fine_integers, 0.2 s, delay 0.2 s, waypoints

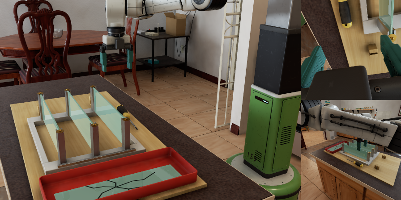R 681 -82 213, 0 0 -100, 100 0 0, 94. Base. Camera 1110 1123 551, -40 -85 -35, -90 43 1
68082,-8155,21257,22257,22164,-4,9400,0,0,0

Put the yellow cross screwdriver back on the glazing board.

done
